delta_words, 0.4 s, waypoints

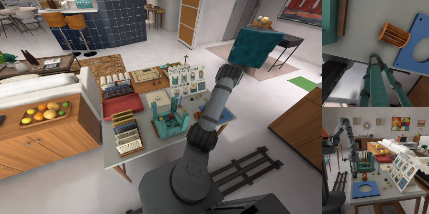R 355 783 544, 0 100 0, 16 0 99, 48. Base. Camera 853, 0 74 67, 100 0 0

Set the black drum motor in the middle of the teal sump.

R left 30 up 107 away 10 close 9
